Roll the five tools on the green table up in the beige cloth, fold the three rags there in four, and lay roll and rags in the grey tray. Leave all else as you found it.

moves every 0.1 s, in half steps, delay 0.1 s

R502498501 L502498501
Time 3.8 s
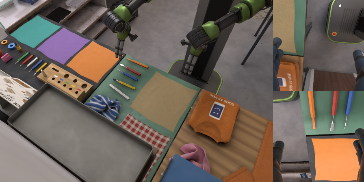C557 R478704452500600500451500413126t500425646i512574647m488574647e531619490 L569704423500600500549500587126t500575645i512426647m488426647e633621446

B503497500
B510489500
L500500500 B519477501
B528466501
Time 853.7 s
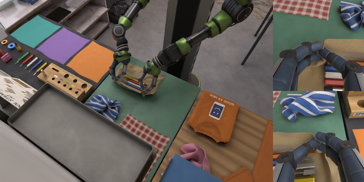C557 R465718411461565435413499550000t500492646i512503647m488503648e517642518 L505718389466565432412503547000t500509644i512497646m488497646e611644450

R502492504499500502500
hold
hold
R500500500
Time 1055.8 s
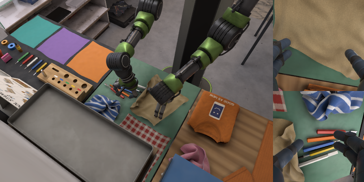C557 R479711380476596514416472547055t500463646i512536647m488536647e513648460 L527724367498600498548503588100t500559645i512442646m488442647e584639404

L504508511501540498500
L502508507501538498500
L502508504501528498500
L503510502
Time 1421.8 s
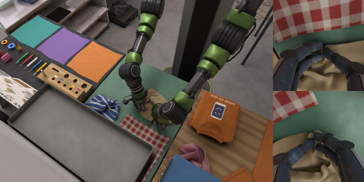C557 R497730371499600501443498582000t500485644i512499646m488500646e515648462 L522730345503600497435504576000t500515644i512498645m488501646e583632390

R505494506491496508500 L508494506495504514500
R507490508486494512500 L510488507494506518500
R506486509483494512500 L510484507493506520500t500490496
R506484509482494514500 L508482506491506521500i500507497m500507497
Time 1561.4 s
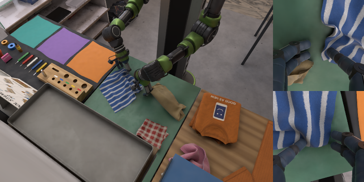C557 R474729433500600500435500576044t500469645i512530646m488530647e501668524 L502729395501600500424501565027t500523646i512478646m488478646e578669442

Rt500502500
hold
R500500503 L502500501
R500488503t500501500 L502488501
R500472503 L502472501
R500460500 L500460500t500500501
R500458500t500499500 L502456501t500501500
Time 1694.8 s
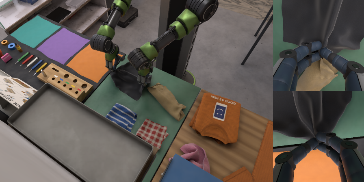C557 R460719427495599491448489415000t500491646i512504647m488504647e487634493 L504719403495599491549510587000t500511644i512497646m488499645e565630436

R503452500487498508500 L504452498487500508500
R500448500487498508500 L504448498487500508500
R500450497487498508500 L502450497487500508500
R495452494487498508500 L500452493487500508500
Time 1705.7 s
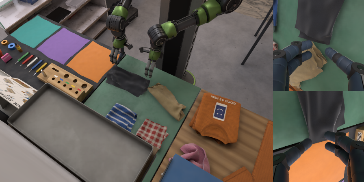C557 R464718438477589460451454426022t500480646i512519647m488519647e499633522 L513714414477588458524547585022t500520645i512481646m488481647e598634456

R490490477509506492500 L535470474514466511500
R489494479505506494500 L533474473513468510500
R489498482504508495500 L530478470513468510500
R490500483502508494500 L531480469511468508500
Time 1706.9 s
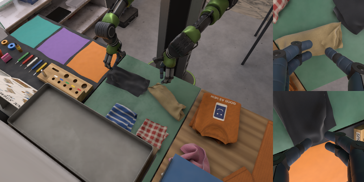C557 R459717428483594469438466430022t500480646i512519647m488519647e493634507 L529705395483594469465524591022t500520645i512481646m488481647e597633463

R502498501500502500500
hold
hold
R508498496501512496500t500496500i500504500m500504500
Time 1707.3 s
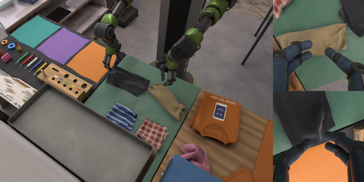C557 R459717428483594469437466431022t500480646i512519647m488519647e493634507 L530704393483594469462523590022t500520645i512481646m488481647e597633463

R513496490504524491500t500488500i500512500m500512500
R517494488505534486500t500489500
R518494489505536486500
R518496489504536485500
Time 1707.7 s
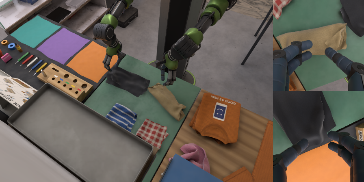C557 R461716426484595474426471439042t500470646i512529647m488529647e492635505 L530705393484594469463523590022t500520645i512481646m488481647e597633463

R520496487505536486500
R520496487505538486500
R521498489505538486500
R521498489504538485500
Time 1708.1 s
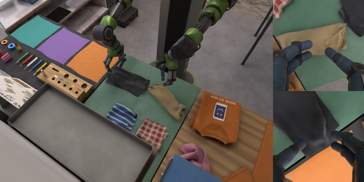C557 R464716424486597480412479457046t500468646i512531647m488531647e491634503 L530704393484594469463523590022t500520645i512481646m488481647e597633463

R521498489504536485500
R521498489504536488500
R521500489504536491500
R524504488504538491500
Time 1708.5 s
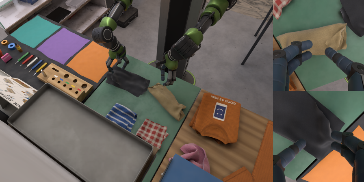C557 R468716422490598486404487477046t500468646i512531647m488531647e490634501 L530705393484594469463523590022t500520645i512481646m488481647e597633463

R524506488506538492500
R527508488506538492500
R525508487506538492500
R524510488504538491500
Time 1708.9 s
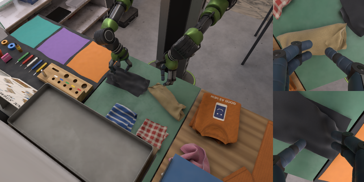C557 R472717420492599491400492497046t500468646i512531647m488531647e490634501 L530704393484594469463523590022t500520645i512481646m488481647e597633463

R524510488504538491500
R523512490503538492500
R521514489505536494500
R520520490505536494500
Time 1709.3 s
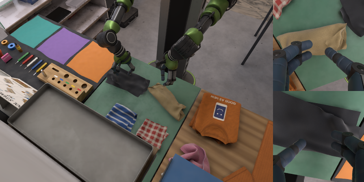C557 R476719417496600496403497522046t500468646i512531647m488531647e490634500 L530705393484594469463523590022t500520645i512481646m488481647e597633463

R520526490504536495500
R516534492504536495500
R512538494504532498500
R507540498501522498500
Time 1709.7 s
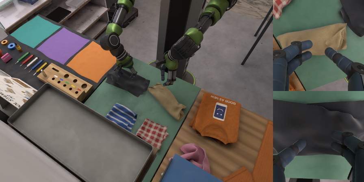C557 R479724416499600500410499543046t500468646i512531647m488531647e490634498 L530705393484594469463523590022t500520645i512481646m488481647e597633463

R506538499
R503526502
R502512501500500500500
hold
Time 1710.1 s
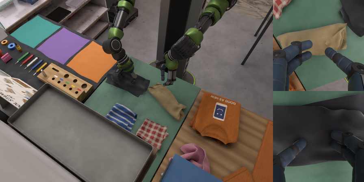C557 R480729415499600500413499549045t500468645i512531647m488531647e489634497 L530704393483594469463523590022t500520645i512481646m488481647e597633463

hold
hold
Rt500505500i500495500m500495500
hold
Rm500495500
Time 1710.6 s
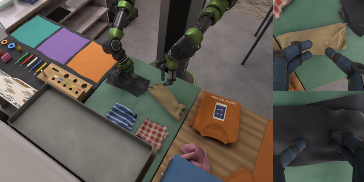C557 R480729415499600501413499549043t500470645i512530647m488530647e489634496 L530705393483594469463523590022t500520645i512481646m488481647e597633463

Rt500505500i500495500m500495500
Ri500495500m500495500
Rt500504500i500495500m500495500
Rt500504500i500495500m500495500
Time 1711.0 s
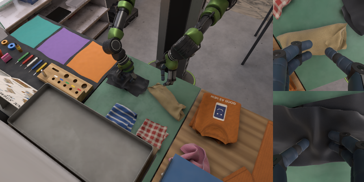C557 R480729415499600501413499549033t500475645i512525646m488525647e489634496 L530705393483594469463523590022t500520645i512481646m488481647e597633463

Rt500504500i500495500m500495500
Rt500504500i500495500m500495500
Rt500504500i500496500m500495500
Rt500504500i500496500m500496500
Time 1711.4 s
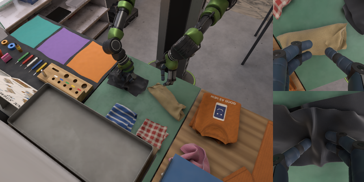C557 R480729415499600500413499549023t500479645i512519646m488520646e489634496 L530705393483594469463523590022t500520645i512481646m488481647e597633463

Rt500504500i500496500m500496500
Rt500504500i500496500m500496500
Rt500504501i500496501m500496501
Ri500496501m500496501
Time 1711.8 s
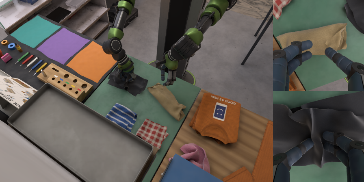C557 R480729415499600500413499549015t500484645i512515646m488515646e489634496 L530705393483594469463523590022t500520645i512481646m488481647e597633463

Rt500504500i500496500m500496500
Rt500505500i500495500m500495500
Rt500505500i500494500m500495500
Rt500501500m500495500
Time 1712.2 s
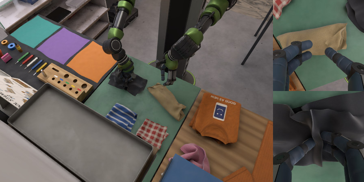C557 R480729415499600500413499549008t500487646i512512647m488512647e489634496 L530704394483594469463523590022t500520645i512481646m488481647e597633463

Ri500494500m500494500
Rt500500499i500494499m500493499
Ri500494499m500498499
Ri500494499
Ri500499499m500499499
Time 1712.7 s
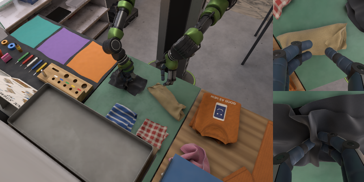C557 R480729415499600500413499549005t500485646i512506647m488508647e489634496 L530704394483594469463523590022t500520645i512481646m488481647e597633463

Rt500507497i500495497m500494498
Rt500513495i500491496m500490497
Rt500516493i500488495m500487495
hold
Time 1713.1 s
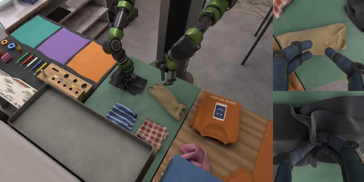C557 R480730415499600500413499549000t500488645i512504646m488506646e489634496 L530705393483594469463523590022t500520645i512481646m488481647e597633463

hold
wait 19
R499492504
R499482504
R500472503
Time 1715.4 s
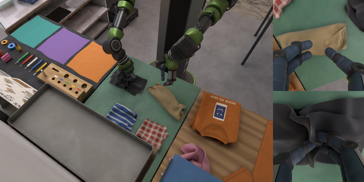C557 R480729415499600501413499549000t500489644i512504646m488505646e489634496 L530705393483594469463523590022t500520645i512481646m488481647e597633463

R502466501t500512495
R502466501m500490495
R500466503
R500466503
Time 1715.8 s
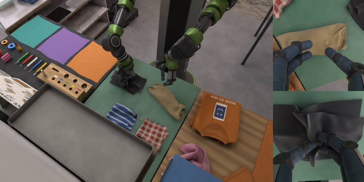C557 R480723415499600501413499549000t500489644i512504646m488505646e490634500 L530704393483594469463523590022t500520645i512481646m488481647e597633463

R502468501
R502478501
hold
hold
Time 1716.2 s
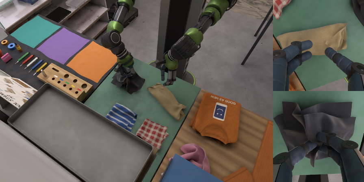C557 R480719415499600501413499549000t500489644i512504646m488505646e491634501 L530704393483594469463523590022t500520645i512481646m488481647e597633463

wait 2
R500496500
R500482500
R501468498
R504456498
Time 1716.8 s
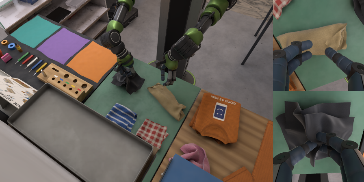C557 R480716415499600501413499549000t500489644i512504646m488505646e491634502 L530705393483594469463523590022t500520645i512481646m488481647e597633463

R505454496
R505454494
R506454492
R510452487497500498500
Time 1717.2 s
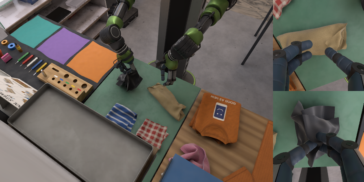C557 R481709414499600501413499549000t500489644i512504646m488505646e491634503 L530704393483594469463523590022t500520645i512481646m488481647e597633463

R513450482494500495500
R515450476492500494500
R519450472492500494500
R521458466492500494500
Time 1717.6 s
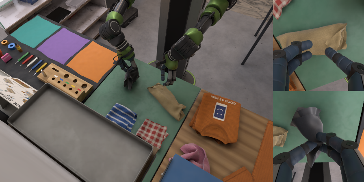C557 R483700410502600497413503549000t500489644i512504646m488505646e491634503 L530704393484594469463523590022t500520645i512481646m488481647e597633463

R523468463493500492500
R521482459490500490500
R520492457488500486500
R519500452486500485500
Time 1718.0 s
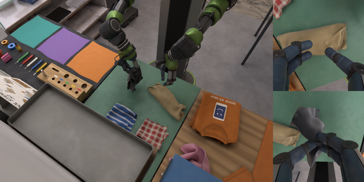C557 R487696403507599491413511548000t500489644i512504646m488505646e490634499 L530705393483594469463523590022t500520645i512481646m488481647e597633463

R516502452488498483500
R513502467
R506500482495500494500
hold
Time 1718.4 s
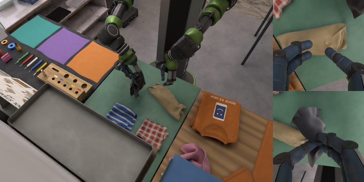C557 R490697396515598486414519547000t500489644i512504646m488505646e489634494 L530705393484594469463523590022t500520645i512481646m488481647e597633463

R502498501
hold
hold
hold
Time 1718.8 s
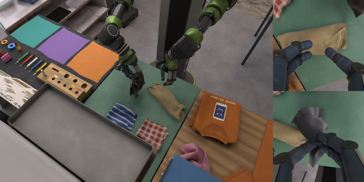C557 R490697396515598486414520547000t500489644i512504646m488505646e489634495 L530704394483594469463523590022t500520645i512481646m488481647e597633463

hold
hold
hold
hold
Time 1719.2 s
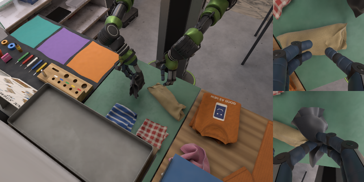C557 R490697396515598486414520547000t500489644i512504646m488505646e489634495 L530705393483594469463523590022t500520645i512481646m488481647e597633463

hold
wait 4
R500500503
R502510507496500495500
R502520511494498488500
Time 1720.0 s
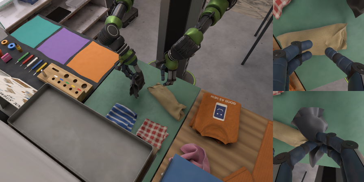C557 R490697396515598485414521547000t500489644i512504646m488505646e489634495 L530705393483594469463523590022t500520645i512481646m488481647e597633463

R502528514492498484500
R499528514490498483500
R495526516491500486500
R488524519493500490500
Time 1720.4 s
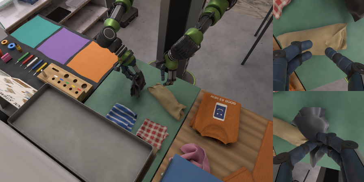C557 R490702398525595481416531545000t500489644i512504646m488505646e489634496 L530705393483594469463523590022t500520645i512481646m488481647e597633463

R481522521495500494500
R477522523496500495500
R473520525496500495500
R473522525498500493500
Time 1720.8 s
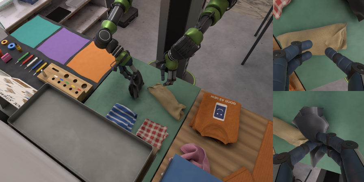C557 R486706402529593478418536544000t500489644i512504646m488505646e489634497 L530705393483594469463523590022t500520645i512481646m488481647e597633463

R473522522496500495500
R477522520496500495500
R477522520
R480522520498500496500
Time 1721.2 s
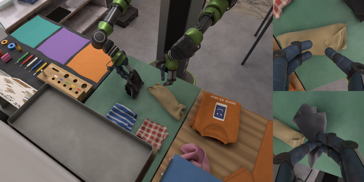C557 R482710405532592476419539543000t500489644i512504646m488505646e488634497 L530705393483594469463523590022t500520645i512481646m488481647e597633463

R478522519
R480522520498500496500
R480522520
R480522520498498496500
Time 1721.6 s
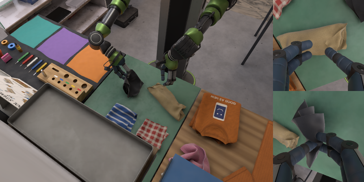C557 R478714408534591475420542543000t500489644i512504646m488505646e486634496 L530705393483594469463523590022t500520645i512481646m488481647e597633463

R480522517
R480520517
R480520517498500499500
R481520518
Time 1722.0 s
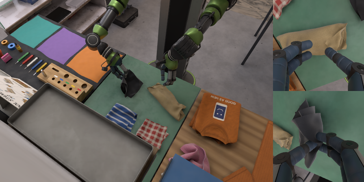C557 R474718411536590475420543542000t500489644i512504646m488505646e485634494 L530705393484594469463523590022t500520645i512481646m488481647e597633463

R480522520500500497500
R481520518500500497500
R478520519
R478520519498500499500
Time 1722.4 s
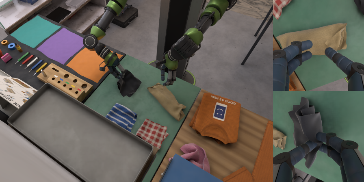C557 R471721414537589474421545542000t500489644i512504646m488505646e482633493 L530704393483594469463523590022t500520645i512481646m488481647e597633463

R478520519498500499500
R478518519497500498500
R476516519498500496500
R474516521
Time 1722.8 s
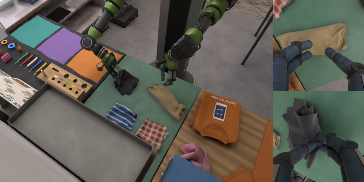C557 R467725417539588473422547541000t500489644i512504646m488505646e479633490 L530705393483594469463523590022t500520645i512481646m488481647e597633463

R474516521500500497500
R476514519500500497500
R484510515498500499500
hold
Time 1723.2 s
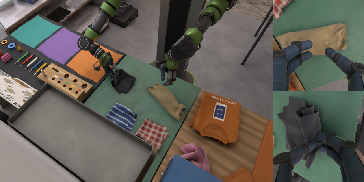C557 R462728420540587472423549541000t500490644i512504646m488505646e474631488 L530705393484594469463523590022t500520645i512481646m488481647e597633463

hold
hold
hold
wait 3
R510470493506500509500 L504480498500498500500
